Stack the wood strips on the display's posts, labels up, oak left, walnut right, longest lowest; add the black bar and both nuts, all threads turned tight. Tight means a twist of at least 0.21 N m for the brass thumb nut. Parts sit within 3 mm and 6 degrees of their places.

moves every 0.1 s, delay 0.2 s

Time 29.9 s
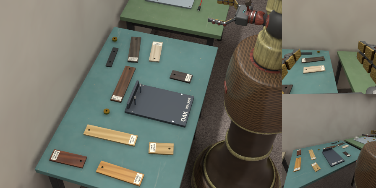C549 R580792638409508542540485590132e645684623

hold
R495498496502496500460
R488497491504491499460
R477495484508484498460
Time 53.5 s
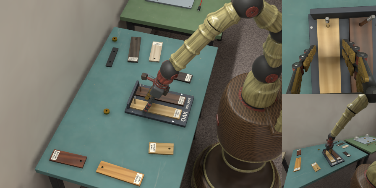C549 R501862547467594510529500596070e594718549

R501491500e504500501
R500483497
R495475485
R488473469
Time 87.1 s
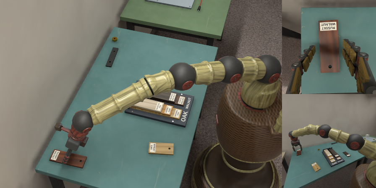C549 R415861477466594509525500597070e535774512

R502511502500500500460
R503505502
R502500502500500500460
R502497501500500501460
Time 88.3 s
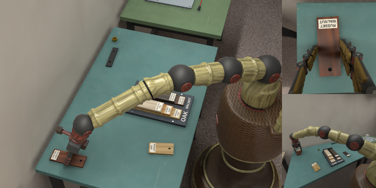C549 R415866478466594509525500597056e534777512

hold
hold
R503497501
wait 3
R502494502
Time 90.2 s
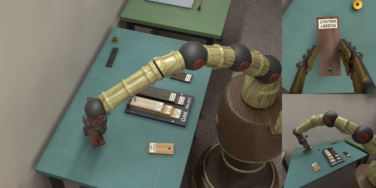C549 R446851506492594533597500523056e545750520

R540483537500542498500
R540484537499541498500
R540484538499541498500
R540484538499541499500
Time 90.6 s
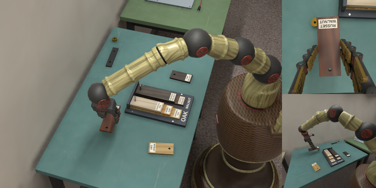C549 R462845520512594531594499465056e549741528

R540483537500541499500
R540484536500541499500
R539484536499541498500
R538484537498541499500
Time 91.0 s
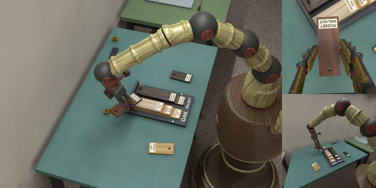C549 R478839535527594519559499419056e556731540

R538486537499541499500
R539491536499540499500
R536498533499538499500
R529511527500531499500
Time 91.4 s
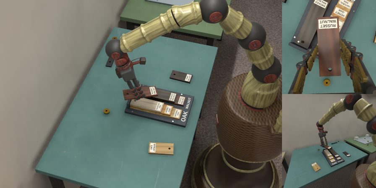C549 R494834549533594499504497400056e566721553

R520521520500522500500
R511522511500512500500
R504515504
R502506501
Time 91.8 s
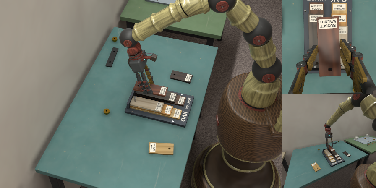C549 R503842558531594487470496405056e571719560

R502501501
R501498501
R501498501500500500500
hold
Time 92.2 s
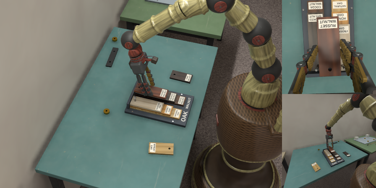C549 R503844558531594487470497405056e570719560

R501499506
R502499511
R504500517
R504500520
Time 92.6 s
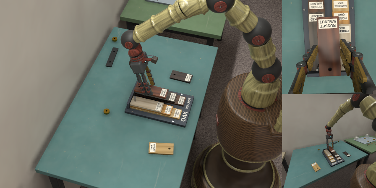C549 R504844560531594487470497405056e570719561

R504500519
R503499515
R502499509
R501499504
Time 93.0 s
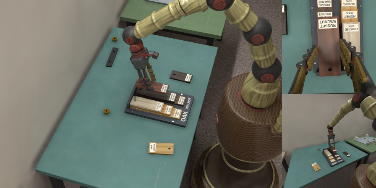C549 R505844567531594487470496405056e571719564

R501501501
R501502500
R501504500
R501505501
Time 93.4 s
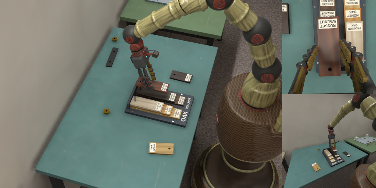C549 R505845568531594487470497405056e570720564

R502507501
R503507501
R503506501
hold
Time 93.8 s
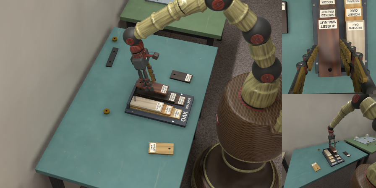C549 R505848568530594487470496405056e569721564

hold
hold
R502498502
R502496502499500498500
R501494501498500496500
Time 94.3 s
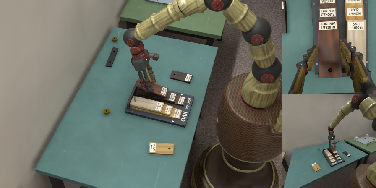C549 R505849568531594487470497405056e569721564

R500493501497500494500
R499492500497500493500
R499492500497500493500
R499492500497500493500
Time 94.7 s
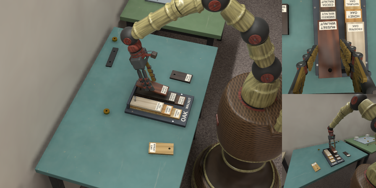C549 R505847569538591484470495405056e565723566

R500493501497500494500
R500494501498500495500
R500495501499500497500
hold
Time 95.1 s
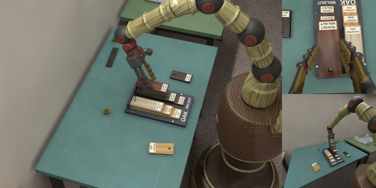C549 R504844569545587480470494405056e561727567

hold
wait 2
R500499499
hold
R500499499
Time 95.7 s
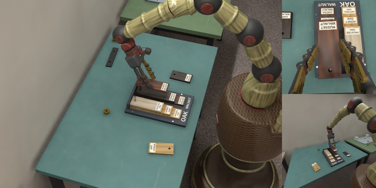C549 R504844569546586480470494405056e561727567

hold
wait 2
R502500500
R502503500499500499500
R501505500
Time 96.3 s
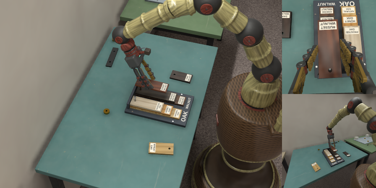C549 R504844568546586480470494405056e560727567

R501507501
R501508501
R503508501
hold
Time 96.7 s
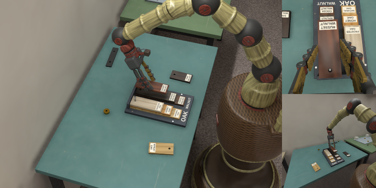C549 R504847568547586479469494405056e558729568

hold
hold
R502503500
R501508500
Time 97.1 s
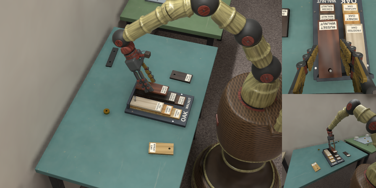C549 R504849568547586479470494405056e558730568

R500514500501500498500
R499516499502500497500
R499513499502500497500
R500507500501500498514
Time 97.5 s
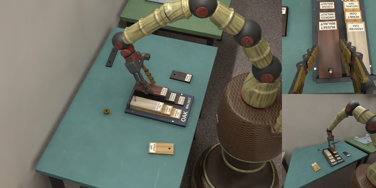C549 R504855568549585480470496405056e555733568

R502502500501500500500
R502500500
hold
hold
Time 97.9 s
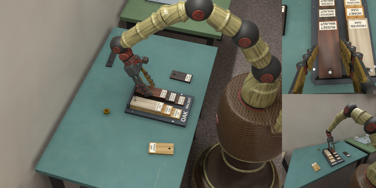C549 R504857568550585482469498405060e553735567

hold
hold
hold
R501490500
R502482496
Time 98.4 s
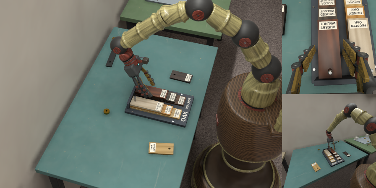C549 R504857568550585482469498405070e553735567

R504476482500499502500
R508477465500497503500
R511484447501496505500
R512495435502495506500
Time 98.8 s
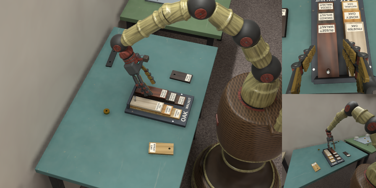C549 R504850563549585482470497405070e558729563

R512504430501494506500
R512508430501494506500
R512510431501494506500
R513509431501494507500
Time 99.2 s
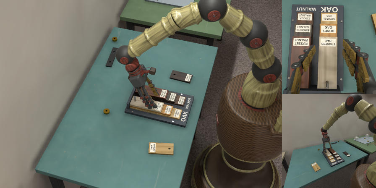C549 R508849537543590488479498402070e565724548

R513510432501494506500
R512510434500495506500
R510512443500496505500
R508511454500496504500
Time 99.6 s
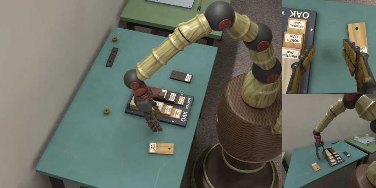C549 R513854508536593495488500401070e569724533

R505511471500497503500
R503509484
hold
R501500500
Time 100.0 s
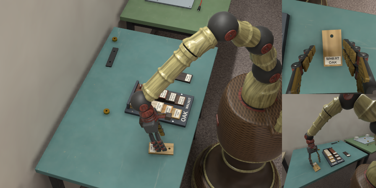C549 R516859491531595499493501400070e569726525

hold
hold
hold
hold
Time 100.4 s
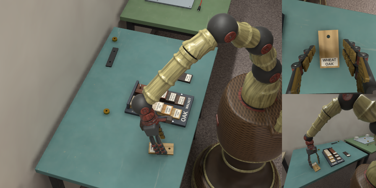C549 R516860490531595498493500400070e569726525

hold
R500498502
hold
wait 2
R501504501
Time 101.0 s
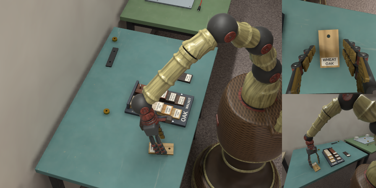C549 R515860490531595498493500400070e569726525

R501510501500500500460
R501513501500500500460
R501511501500500501460
hold
R502500501
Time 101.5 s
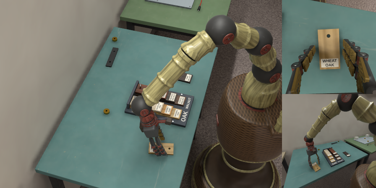C549 R515865490531595498493500400070e567729524

R501498501
hold
R500499501500500500460
R501499501500500500460
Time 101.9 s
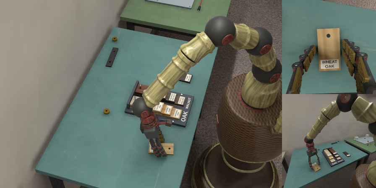C549 R516866490530595498493500400062e567729524

R501499501500500500490
R501499501500500500490
R501499501500500500490
R501498501
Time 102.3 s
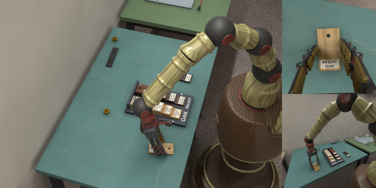C549 R515866490530595498493500400056e567729524

R501494502500499500500
R501490503500497500500
R499487507500491500500
R497486513500483500500
R494486520500474500500
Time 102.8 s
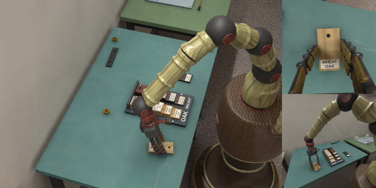C549 R515863491531595500499500400056e568728525

R493485525501467500500
R492485528502462500500
R491485529502460500500
R491486529501460500500
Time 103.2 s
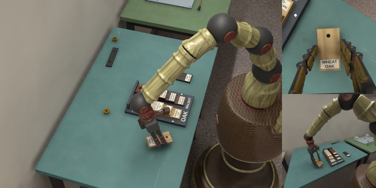C549 R512858501528595513542500409056e569726526

R490486529501460501500
R491486529501460501500
R491485529501460501500
R490486529501460501500
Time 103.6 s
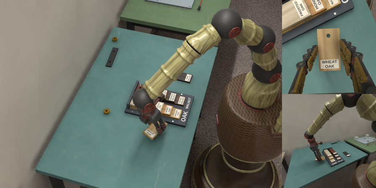C549 R508853513516595527584501446056e574722528

R490486529501460501500
R491486529501460501500
R491486528501460501500
R491486528501461501500
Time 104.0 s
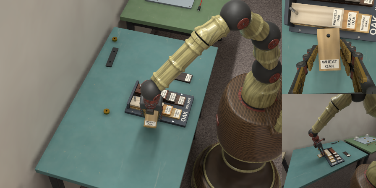C549 R504848524498595531600502501056e582715534

R491486528501461501500
R491486528500460501500
R491487528500460501500
R491489527500461501500
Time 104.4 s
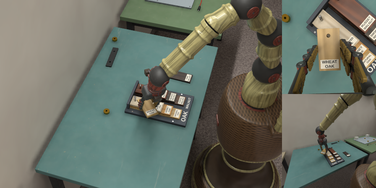C549 R500843536481595525584502555056e592710542

R491492526501463501500
R493497522501468501500
R495503518501474501500
R497507511500484500500
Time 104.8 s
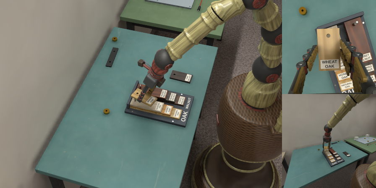C549 R496840546470595512545504589056e597706549

R499509506500492500500
R500505502500497500500
hold
hold
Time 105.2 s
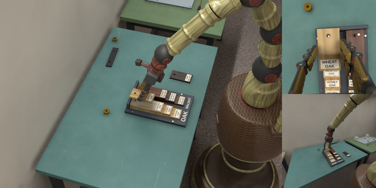C549 R495844549468595507530504595056e595707551

R502498501
hold
hold
R500502501
R500505502501500500500
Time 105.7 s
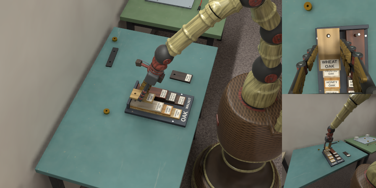C549 R495844549468595507530504595056e595707551

R501507502
R501507501
R502508501
R502507501
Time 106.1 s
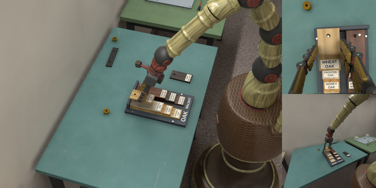C549 R495846549468595507530503595056e593708551

R502504501
hold
hold
hold
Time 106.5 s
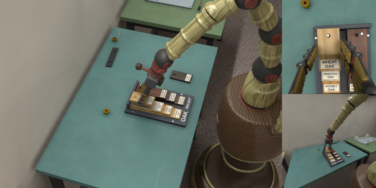C549 R495849549468594507530503595056e592709551

R501503502
R501507501
R500510501501500498500
R499509501502500497500
R499507500
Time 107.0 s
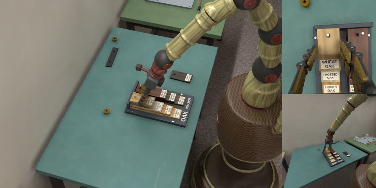C549 R495852549468595507530503595056e590710551

R501504500500500499514
hold
R501499501500500500500
hold
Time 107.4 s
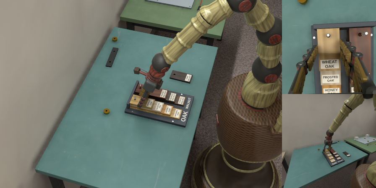C549 R495855549471595509530500595056e587711550

hold
R501499501
hold
hold
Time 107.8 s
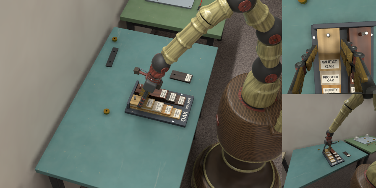C549 R495855549472595509530500595067e587711550

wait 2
R501493501500501500500
R503488503499503500500
R508486508496512501500
R514487515493522502500
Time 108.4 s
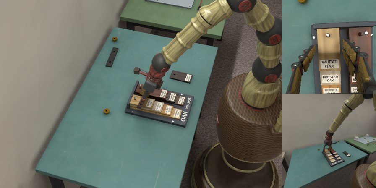C549 R495854549472595509531500595070e588710550

R521490522490533503500
R525492526488541504500
R527496528486546504500
R527497528486547504500e516494509
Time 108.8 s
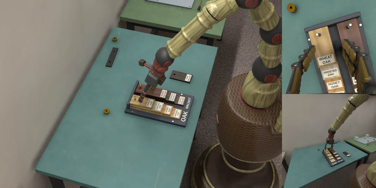C549 R501849555471595509562512577070e597707553

R527497529486547503500e516495508
R528497529486547503500e517496508
R528498529486547503500e518497507
R527497529487547504500e517497506
